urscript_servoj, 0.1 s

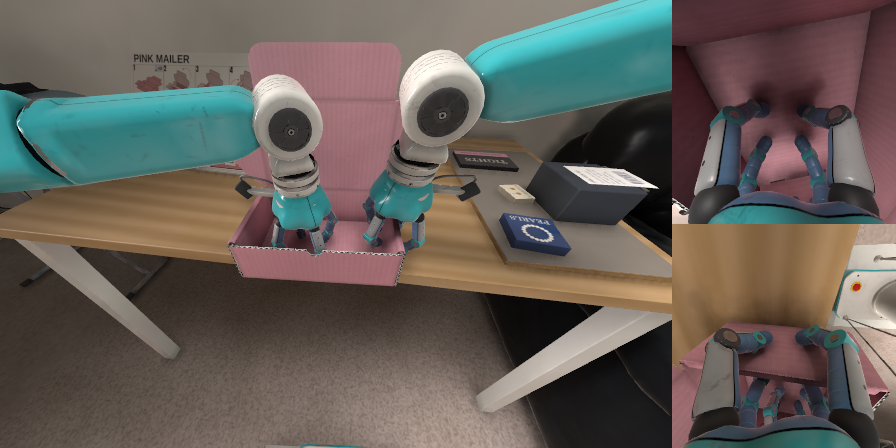R joints 72 31 -87 96 65 -69 -50, 442 -72 779, 16 7 -99, -69 72 -6, 33, tips 0 -25 120, 26 0 121, 0 21 118, -18 0 117. L joints 53 21 -63 89 49 -88 -76, 437 60 758, 11 -2 -99, 83 55 8, 44, tips 0 28 123, 29 0 124, 0 -29 124, -27 0 123. Torso joints 433. Base. Head 2 40. Camera 161 2 1036, 77 3 -64, 4 -100 0
servoj([1.2569, 0.5441, -1.5099, 1.6673, 1.1319, -1.1967, -0.8774]) # right
rq_move(189) # right
set_thumb([0.000, -0.025, 0.120]) # right
set_index([0.026, 0.000, 0.121]) # right
set_middle([0.000, 0.021, 0.118]) # right
set_ring([-0.018, 0.000, 0.117]) # right
servoj([0.9197, 0.3706, -1.0991, 1.5589, 0.8547, -1.5399, -1.3316]) # left
rq_move(167) # left
set_thumb([0.000, 0.028, 0.123]) # left
set_index([0.029, 0.000, 0.124]) # left
set_middle([0.000, -0.029, 0.124]) # left
set_ring([-0.027, 0.000, 0.123]) # left
set_torso([0.433])
set_base([0.000, 0.000, 0.0000])
set_head([0.0356, 0.6945])

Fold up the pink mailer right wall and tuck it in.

servoj([1.2622, 0.5232, -1.5101, 1.6253, 1.1689, -1.2100, -0.9084]) # right
rq_move(219) # right
set_thumb([0.000, -0.003, 0.110]) # right
set_index([-0.007, 0.000, 0.103]) # right
set_middle([0.000, 0.001, 0.108]) # right
set_ring([0.005, 0.000, 0.105]) # right
servoj([0.9053, 0.3701, -1.1114, 1.5499, 0.8407, -1.5222, -1.3308]) # left
rq_move(158) # left
set_index([0.034, 0.000, 0.125]) # left
set_middle([0.000, -0.033, 0.125]) # left
